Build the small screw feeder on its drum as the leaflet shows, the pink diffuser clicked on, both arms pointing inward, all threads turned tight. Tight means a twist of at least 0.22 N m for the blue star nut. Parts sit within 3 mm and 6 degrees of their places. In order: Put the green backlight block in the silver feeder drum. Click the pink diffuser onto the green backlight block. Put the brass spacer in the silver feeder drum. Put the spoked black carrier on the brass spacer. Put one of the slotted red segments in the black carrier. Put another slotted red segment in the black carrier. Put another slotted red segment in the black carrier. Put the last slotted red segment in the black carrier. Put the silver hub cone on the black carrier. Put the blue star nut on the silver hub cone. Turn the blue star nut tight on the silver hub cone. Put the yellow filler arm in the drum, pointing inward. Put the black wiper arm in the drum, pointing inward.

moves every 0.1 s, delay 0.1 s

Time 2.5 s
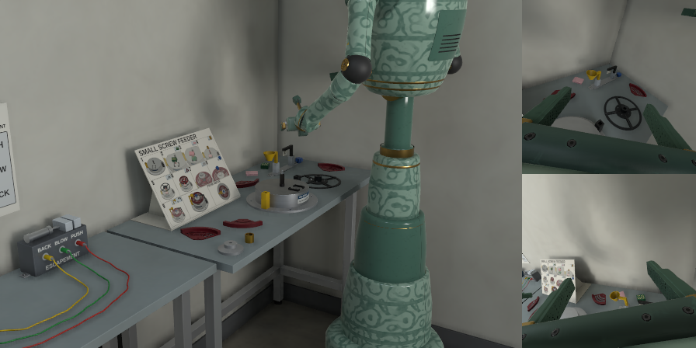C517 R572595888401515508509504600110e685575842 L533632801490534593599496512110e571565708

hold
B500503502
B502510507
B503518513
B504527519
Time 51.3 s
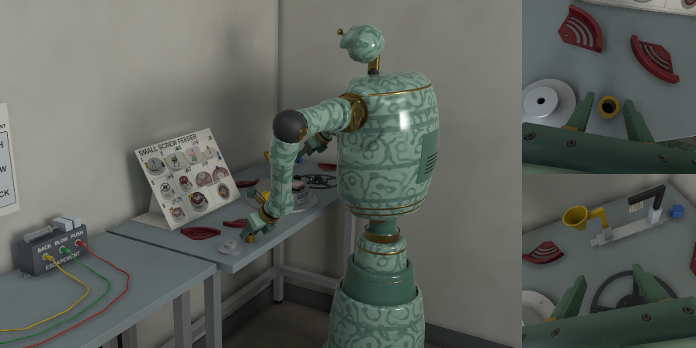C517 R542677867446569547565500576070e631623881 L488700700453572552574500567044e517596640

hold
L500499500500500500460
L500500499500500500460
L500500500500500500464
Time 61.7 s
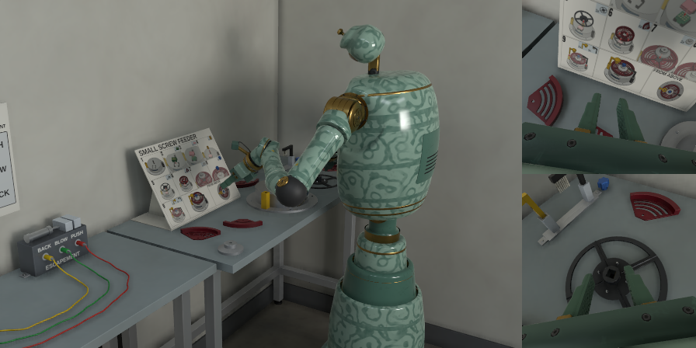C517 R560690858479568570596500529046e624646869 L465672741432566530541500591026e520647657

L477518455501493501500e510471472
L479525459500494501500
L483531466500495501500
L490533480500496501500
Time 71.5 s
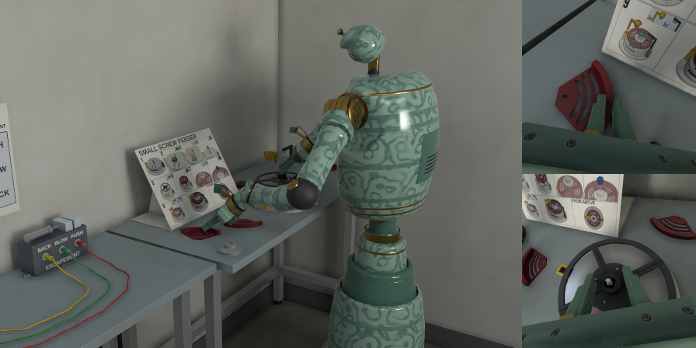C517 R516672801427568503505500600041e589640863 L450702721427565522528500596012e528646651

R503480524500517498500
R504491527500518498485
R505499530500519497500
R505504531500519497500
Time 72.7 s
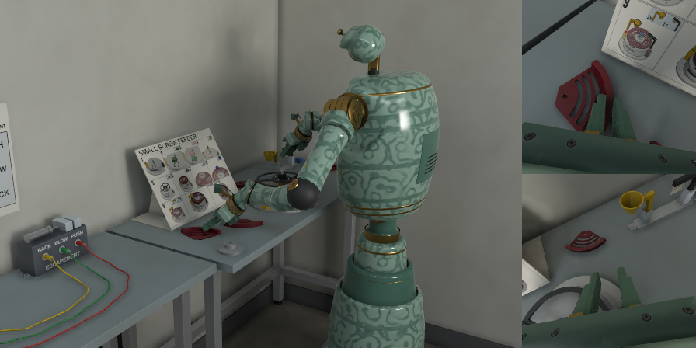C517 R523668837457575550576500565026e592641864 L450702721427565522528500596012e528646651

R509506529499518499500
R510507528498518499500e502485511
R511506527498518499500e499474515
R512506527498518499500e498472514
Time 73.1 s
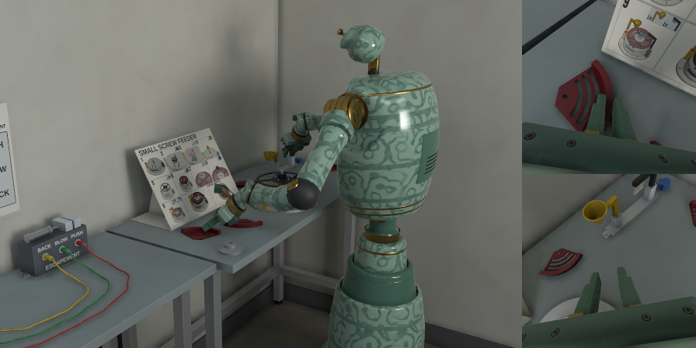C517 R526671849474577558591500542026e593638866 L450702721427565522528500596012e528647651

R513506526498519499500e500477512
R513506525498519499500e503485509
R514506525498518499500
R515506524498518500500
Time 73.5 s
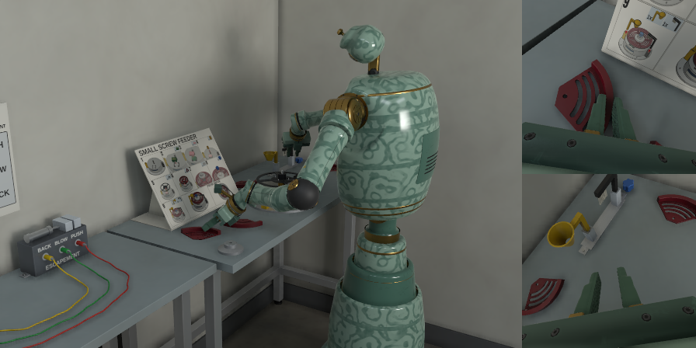C517 R532674861491579560599500514026e594628872 L450702721427565522528500596012e528646651

R516507524498518500500
R516507523498518500500
R516506523498518500500
R516506523498518500500
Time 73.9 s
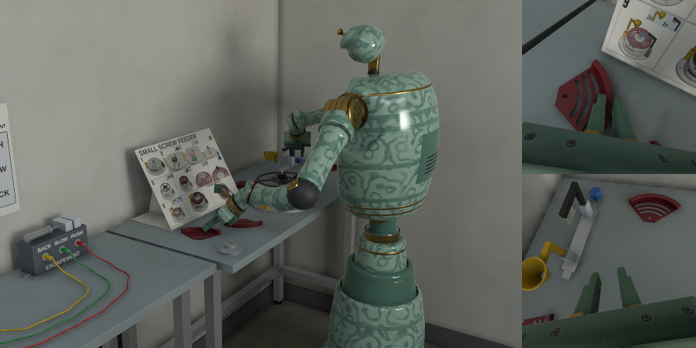C517 R539677871508581558599500487026e597626874 L450702721427565522528500596012e528646651

R515506523498519501500
R515506523498519501500
R515507523498518501500
R515507523498518501500
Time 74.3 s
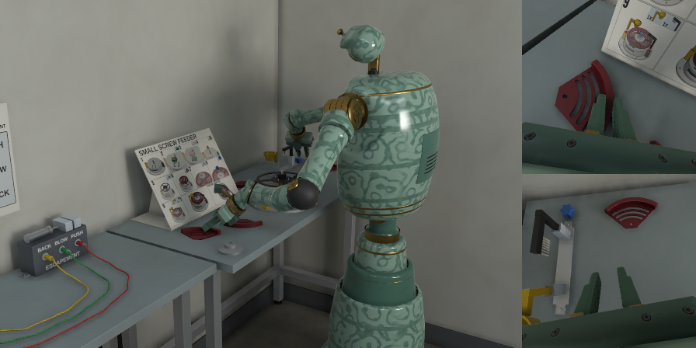C517 R545680882523583551591499459026e601625876 L450702721427565522528500596012e528646651

R515506522498518501500
R515506522499518501500
R515507522499518502500
R515507522499518502500
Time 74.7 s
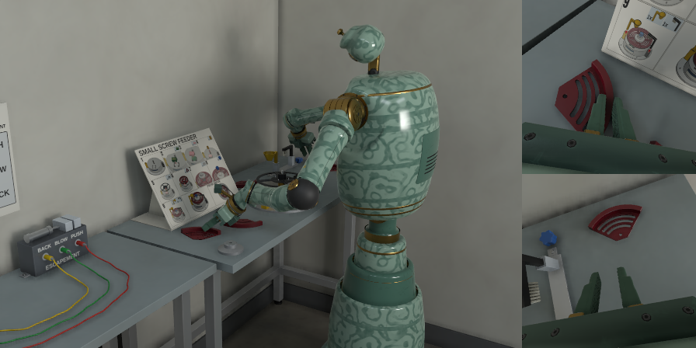C517 R552683892535585540577499436026e604624877 L450702721427565522528500596012e528646651

R515506522499518502500
R514506522499518502500
R514506522499518502500
R514507522499518502500
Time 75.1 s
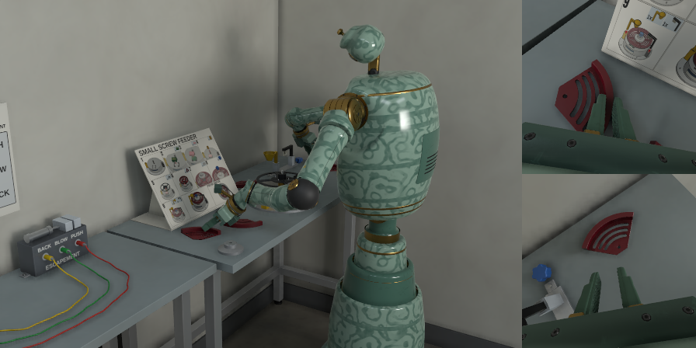C517 R558687901542587528556500417026e606624878 L450702721427565522528500596012e528646651

R514507521499518502500
R513506521500518502500
R512505522500517502500e496505496
R512506521500517503500e494506496
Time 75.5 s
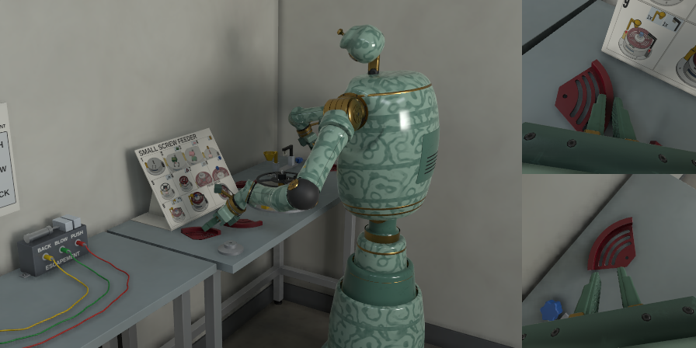C517 R564690911545588514530499405026e605625877 L450702721427565522528500596012e528646651

R511506518500515502500
R509504515501512501500
R505502508501506501500
hold
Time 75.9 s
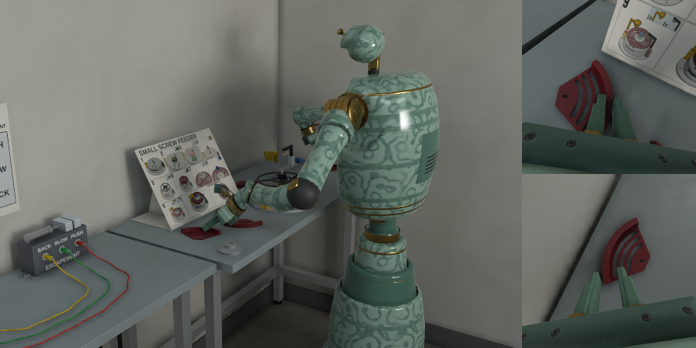C517 R569692919545589503508499400026e601626876 L450702721427565522528500596012e528646651

hold
R500499500
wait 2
R500499500
hold
R500499500
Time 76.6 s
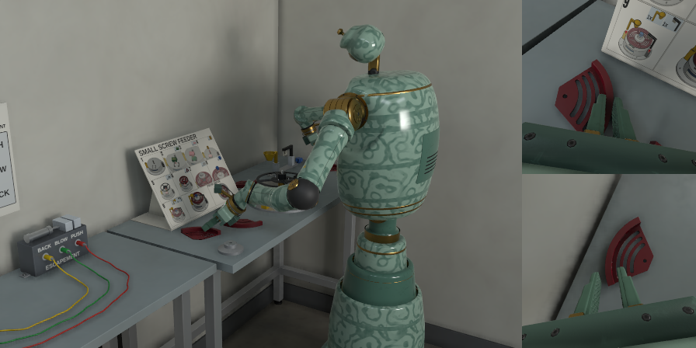C517 R570692920544590503507500400026e601626876 L450702721427565522528500596012e528646651

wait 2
L500500500e497498500
Le490491498
Le485485497
Le484483498
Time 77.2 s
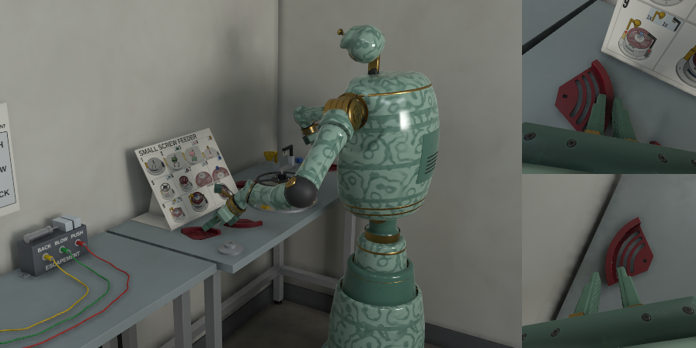C517 R570692920544590503507500400026e601626876 L450702721427564522528500596012e526645650

L500495500e486483498
L502483502e489483496
L508474508500501500500
L519473522500503500500
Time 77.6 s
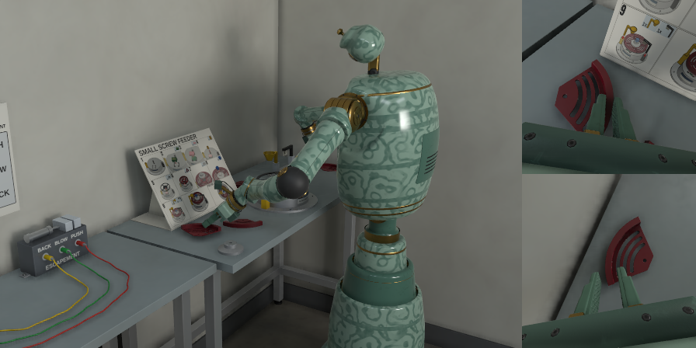C517 R569692920544590503507500400026e601626876 L451697722427565522528500596012e520637649

L527476533500504500500
L532481539500505500500
L533485541500505500500
L534486541500505500500
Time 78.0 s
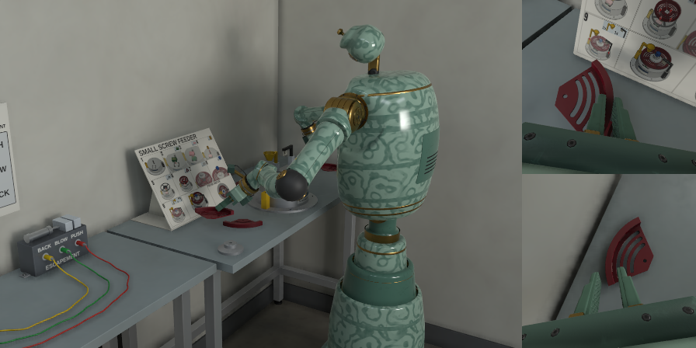C517 R569692920544590503507500400026e601626876 L463688736429565526535500594012e520640652

L534485541500506501500
L534485540500506501500
L535486540500505500500
L535486541500505500500
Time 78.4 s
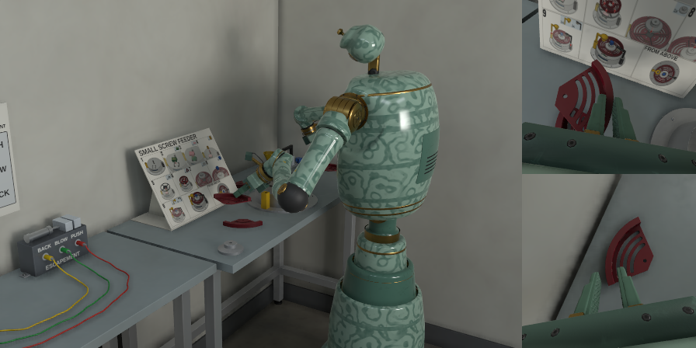C517 R569692920544590503507500400026e601626876 L478682754431565532542501591012e521653663

L534485541500506500500
L534485541501506500500
L535486540501505500500
L535486540500505500500
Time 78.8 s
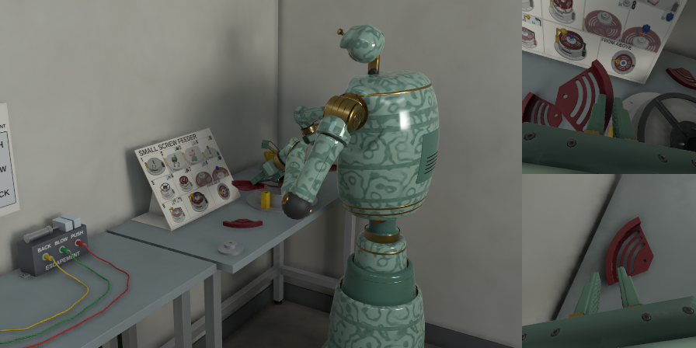C517 R569692920544590503507500400026e601626876 L493676772433565538549500587012e526666682

L535486540500505500500
L535486540500506500500
L535486540500506500500
L534485540500506500500
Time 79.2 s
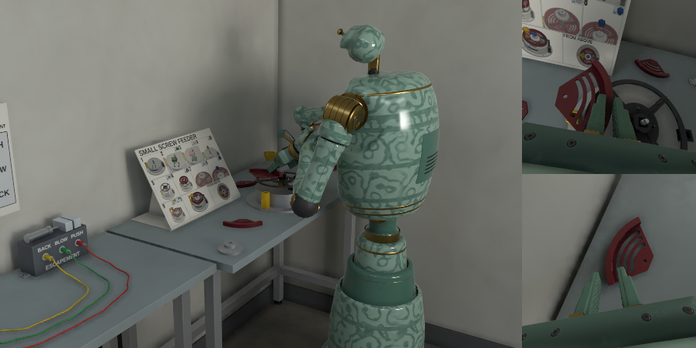C517 R569692920544590503507500400026e601626876 L509670789437565542556501583012e534673704

L535486540501506500500
L535486540501505500500
L534491539500505500500
L533503537500506499500e506492528
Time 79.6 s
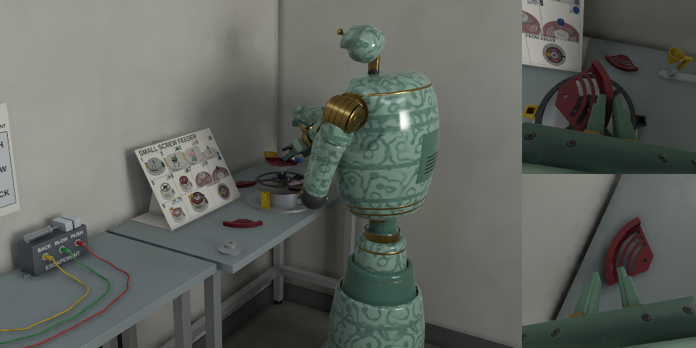C517 R569692920544590503507500400026e601626876 L524664807440565547562501578012e543673724

L526514530501505500500e492492516
L514522515501504500500e486496501
L504522503e487500493
L500512499e493500494
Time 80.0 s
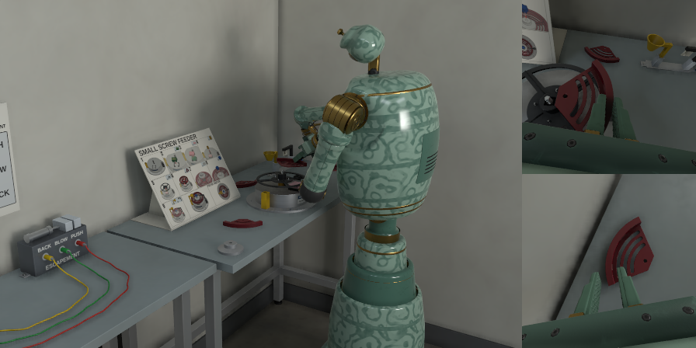C517 R570692920544590503507500400026e601626876 L533670818443564551567501574012e542670732

hold
hold
hold
L499501499
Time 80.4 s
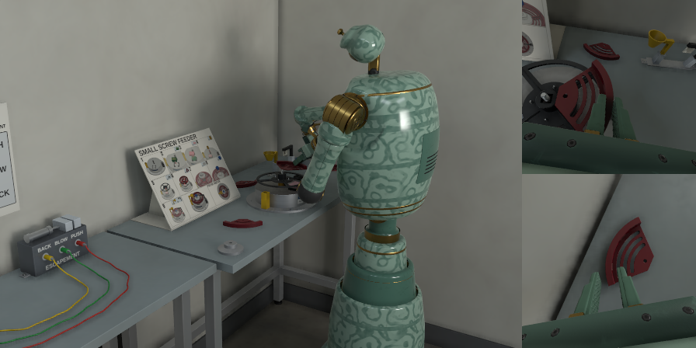C517 R570692920544590503507500400026e601626876 L533672818443565551567500574012e540671731

L499502500500499500500
L500502500500498500500
L501503500
L500504500
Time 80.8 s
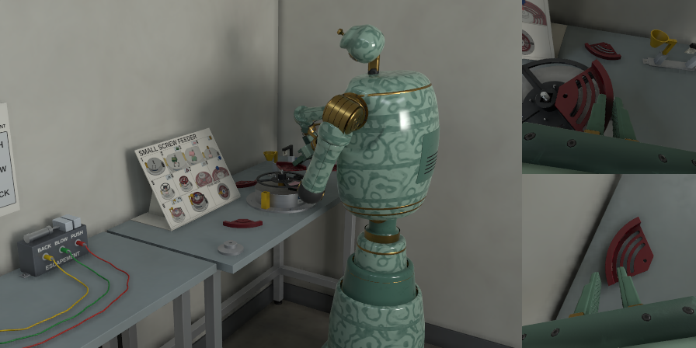C517 R570692920544590503507500400026e601626876 L533673818443565550566500575012e541671731

L500504500
L500504500
L500505499
L500505499
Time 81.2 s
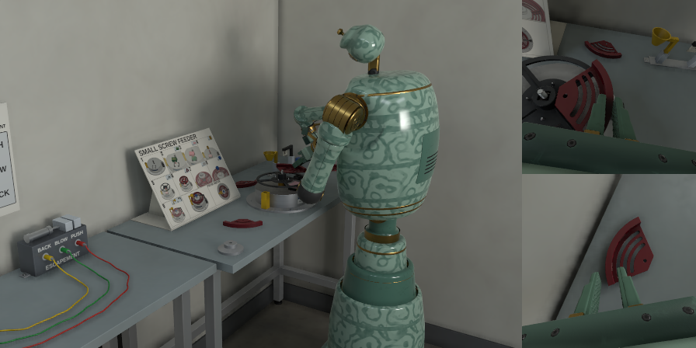C517 R569692920544590503507500400026e601626876 L533675818443565550566500575012e540671730

L500505499
L500504500
L501504500
L501504500
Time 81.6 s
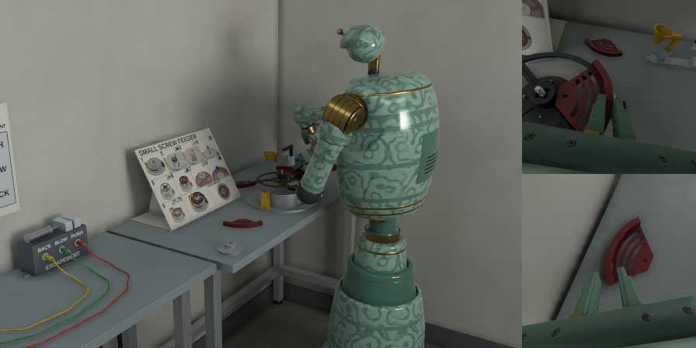C517 R569692920544590503507500400026e601626876 L533678818443565550566500575012e539671729

L500505499
L500504499
L500504500
L500503500
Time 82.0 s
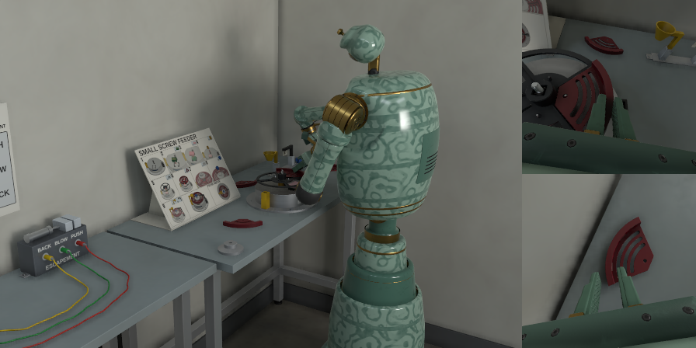C517 R570692920544590503507500400026e601626876 L533680818443565550566500575012e539671728

hold
hold
L500500499500500500510
hold
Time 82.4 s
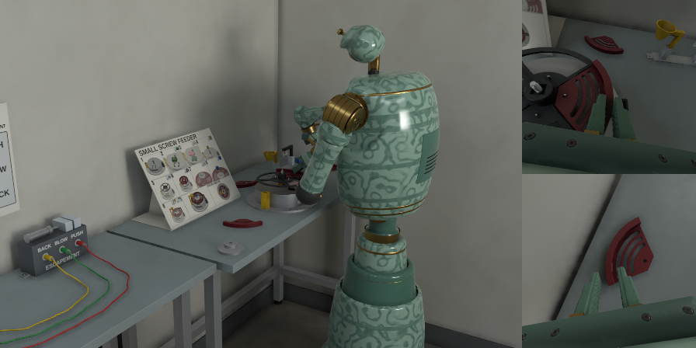C517 R570692920544590503507500400026e601626876 L533680818442565550566501575011e539671728

hold
hold
hold
L501500500e494497502
Le487494504
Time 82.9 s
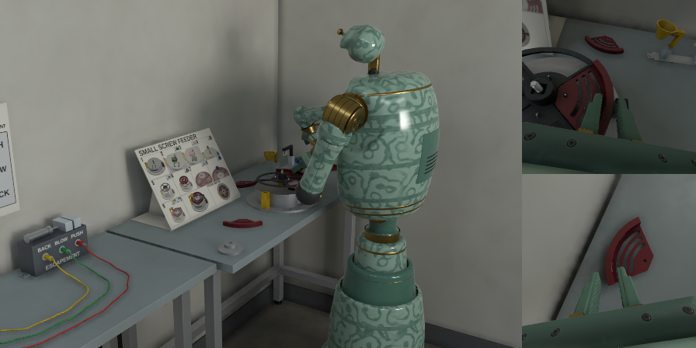C517 R569692920544590503507500400026e601626876 L533680818442565550566501575022e539671728

L500498500e486493505
L500488500500499499500e495496507
L500476499500498499500
L497464493499496499500
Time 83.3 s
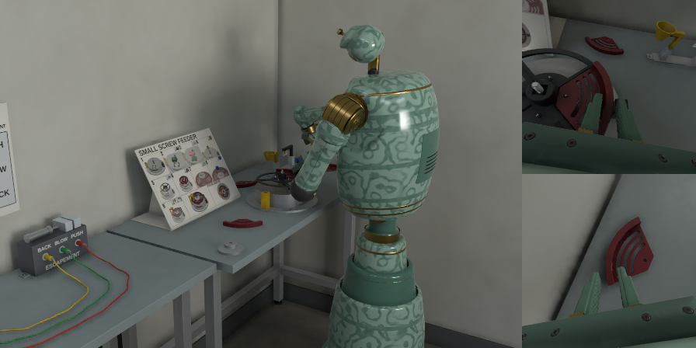C517 R569692920544590503507500400026e601626876 L533679818442565550565500576022e534669730

L493458486499494499504
L485467472499492499500e515504502
L478483459498489498500e502505488
L474499454498488498500
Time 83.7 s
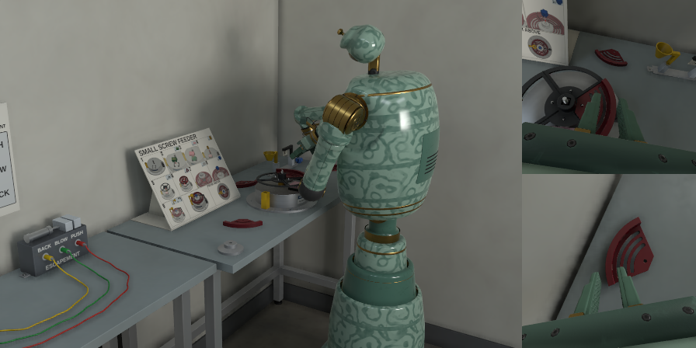C517 R570692920544590503507500400026e601626876 L529663811440566544559500580026e542670733

L474510453499488498500
L475516452499489498500
L475519453498489498500
L475520453498489498500
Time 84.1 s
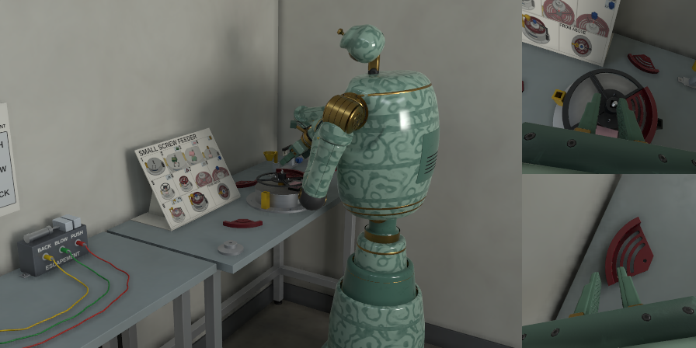C517 R570692920544590503507500400026e601626876 L518666791436569533546499589026e541674720

L475520453499489498500
L475520453499489498500
L475520454499489498500
L476519454499490498500
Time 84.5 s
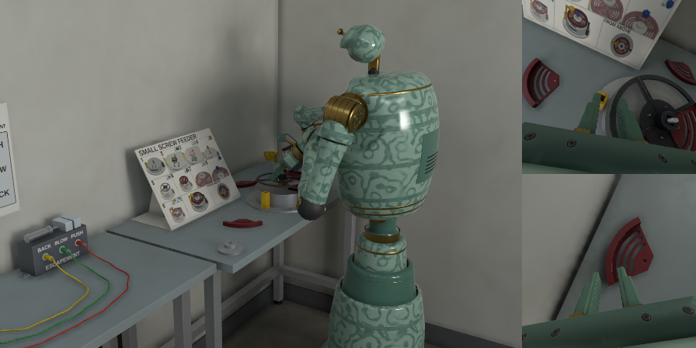C517 R570692920544590503507500400026e601626876 L507674771434572522531500595026e538674699

L476519454499490498500
L476519454499489498500
L477519455499490498500
L477519455500490498500e489474456
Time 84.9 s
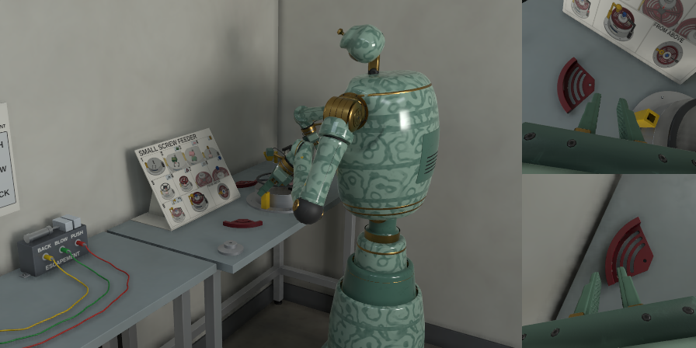C517 R570692920544590503507500400026e601626876 L496683751434574511516500599026e534668678

L477518456500490498500e489472459
L481515462499492498500
L485512470499493498500
L492507483
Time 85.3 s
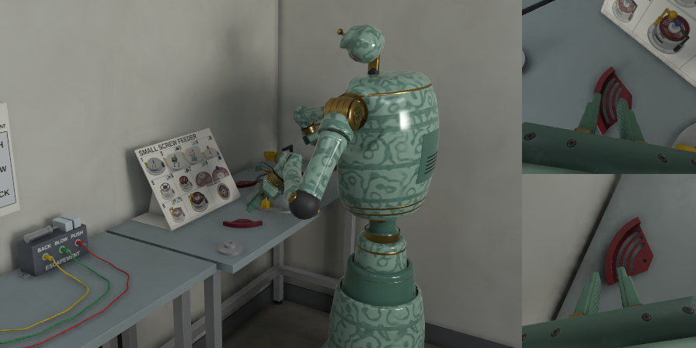C517 R569692920544590503507500400026e601626876 L487691733435576501502500600026e530657661

L498502494
L500499499
hold
L500501500
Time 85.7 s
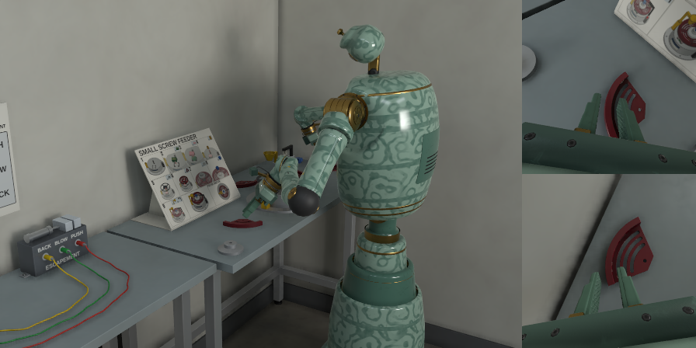C517 R570692920544590503507500400026e601626876 L484693728436577499498500600026e529654658

L495508501
L491517503
L492520503
L496519501500501500500
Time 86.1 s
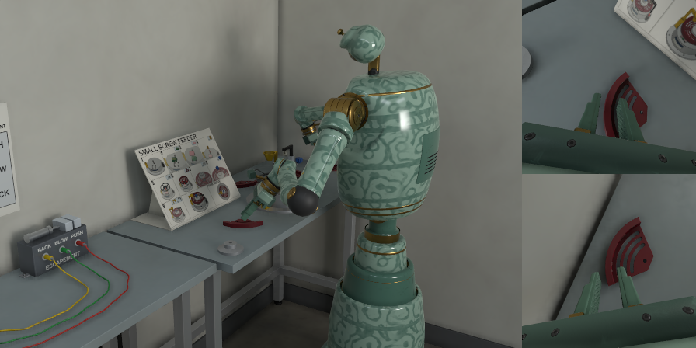C517 R570692920544590503507500400026e601626876 L482696729436577498498501600026e528654659

L499512500
hold
L500500500
L500499500500500500474
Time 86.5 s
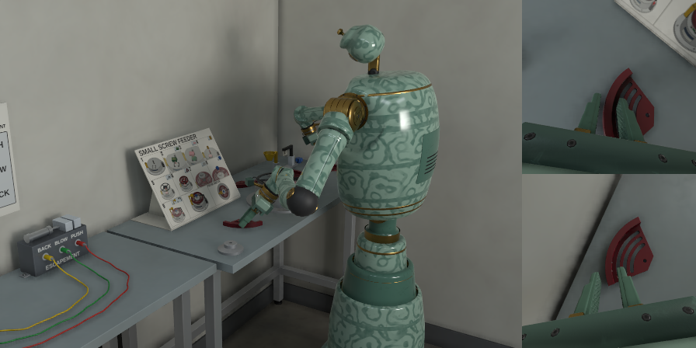C517 R569692920544590503507500400026e601626876 L481702729436577499499501600026e528655659

hold
hold
hold
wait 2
L500488500
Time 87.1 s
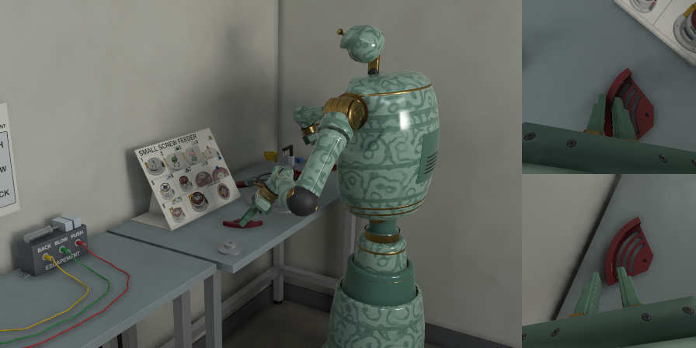C517 R569692920544590503507500400026e601626876 L481702729436577499499501600012e528655659

L500475502500502500500
L500465509500504500500
L499460517500506500500
L499466530500509500500
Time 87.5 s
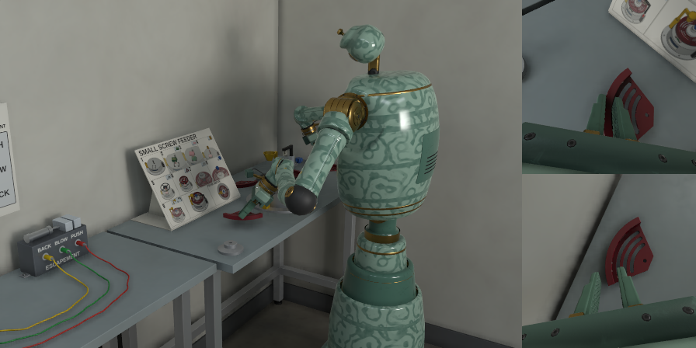C517 R570692920544590503507500400026e601626876 L481692731436577501502500600012e526654659

L500473541500511500500
L505479547500512500500
L511481547500513500500
L519482544500514501500
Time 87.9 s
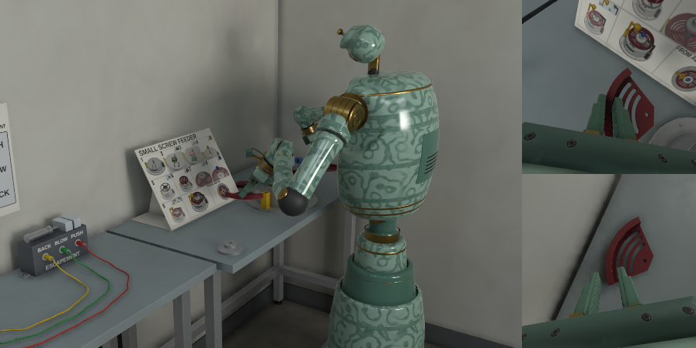C517 R569692920544590503507500400026e601626876 L481680747437577511518501598012e522660673

L525482541501514501500
L530482538501513500500
L532482536500513500500
L533484535500512500500
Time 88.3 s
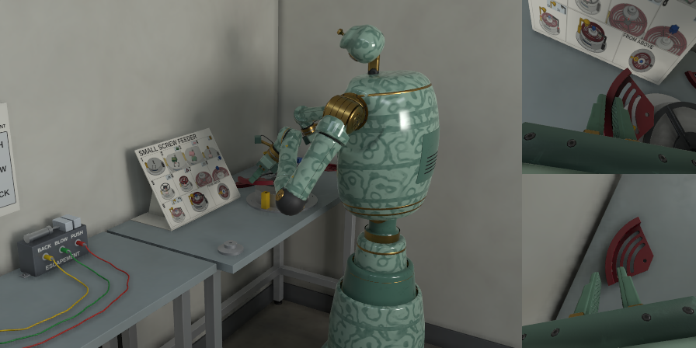C517 R569692920544590503507500400026e601626876 L492672766440577523537501593012e521666691

L530489532500511500500
L521502522500508500500
L511513511501505500500
L504511503
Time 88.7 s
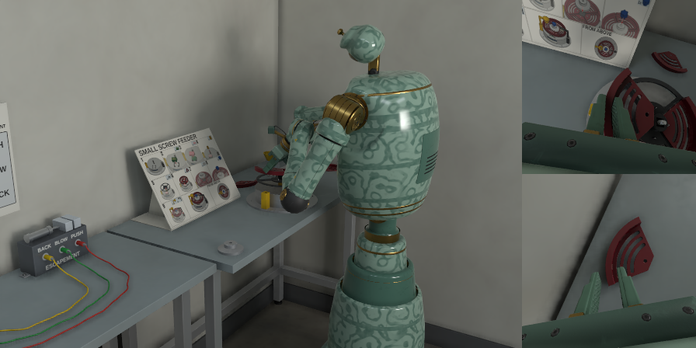C517 R570692920544590503507500400026e601626876 L504669779445577532552501586012e525669704

hold
hold
hold
L500500499
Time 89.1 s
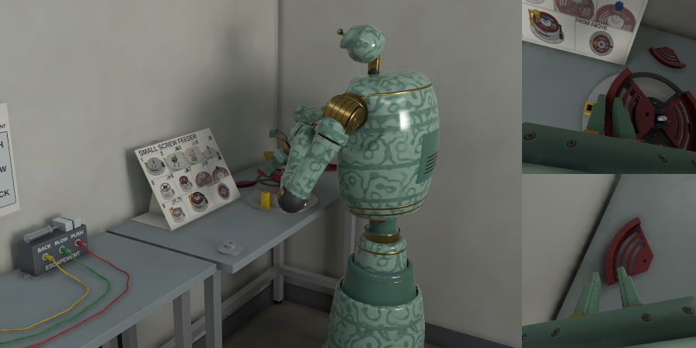C517 R570692920544590503507500400026e601626876 L505672780445577534553501585012e523668702

L501502499
L501504500
L501505500
L501505500
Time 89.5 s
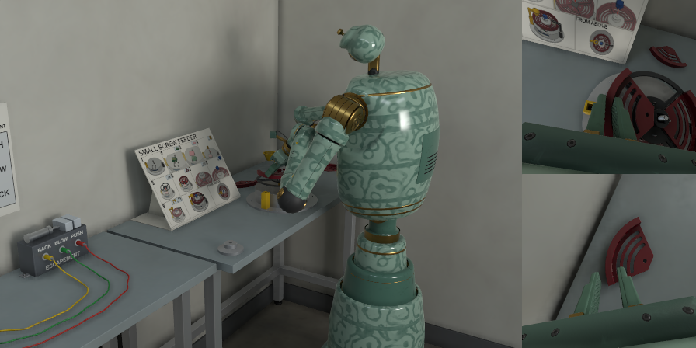C517 R570692920544590503507500400026e601626876 L505673780445577534553501585012e523668701

L501505499
L500505499
L500505500
L500505500
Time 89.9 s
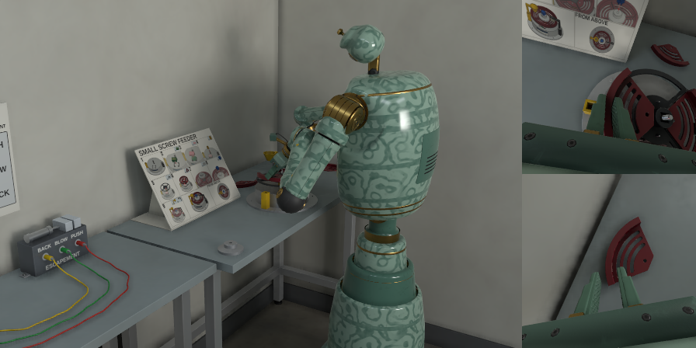C517 R569692920544590503507500400026e601626876 L505675780445577534553501585012e522667699

L500505500
L500505499
L501505499
L501504500
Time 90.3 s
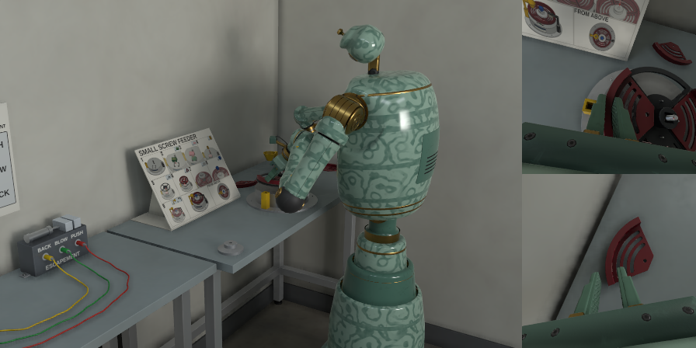C517 R569692920544590503507500400026e601626876 L505678780445577534553500585012e521667698

L501504500
L500504500
hold
hold
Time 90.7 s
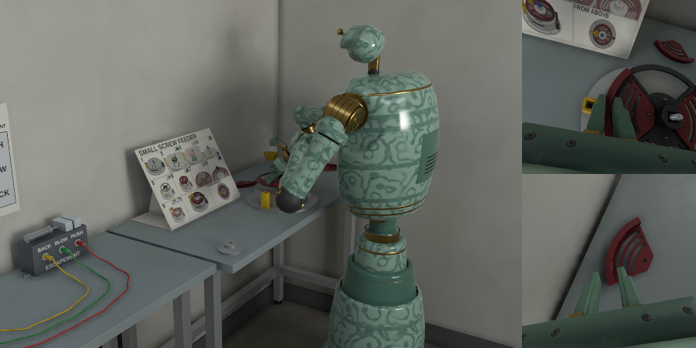C517 R570692920544590503507500400026e601626876 L505680780445577534553501585012e521666697

hold
R500491499500505499500 L500500499500499500510
R500483498500510499500 L500500499500499500509
R498478495500513499500
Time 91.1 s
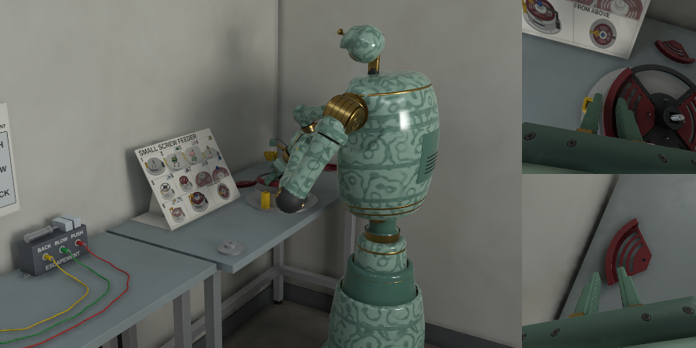C517 R569690920545589500501500400026e601625876 L505680780445577533553501585022e521666697

R497477491500516498500 L501499500
R495481485500518497500
R492487480500518497500 L500497500
R489492475499518498500 L500487500
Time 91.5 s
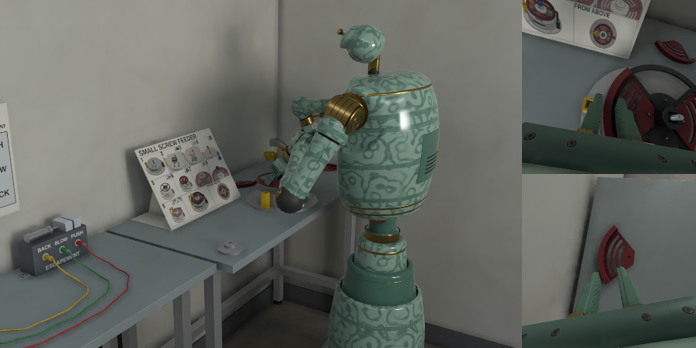C517 R568681915546588489477500403026e599621876 L505680780445577533552501585021e521667697

R488497472499518498500 L500473499
R487501469499519498500 L497460498
R486503467499519498500 L492454496500499501540
R485504466498518498500 L479463489501497502540
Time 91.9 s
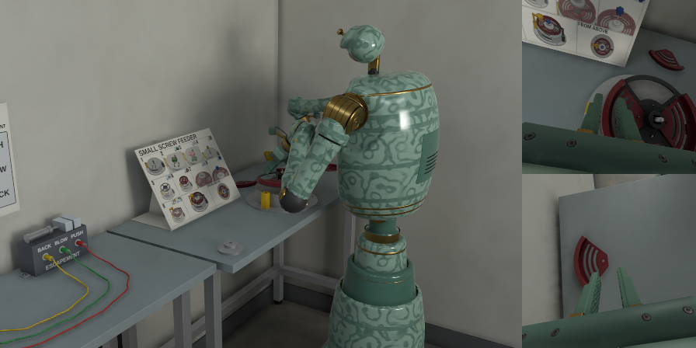C517 R562681902544587476451501413026e597620876 L504667779445577534553500585021e524669704

R484504466498518499500 L466478481501497502540
R483504466498519499500 L459497473501497502516
R483504466498519499500 L460512468501497502500e472479440
R484504466498519499500 L465517463501497502500e486478433
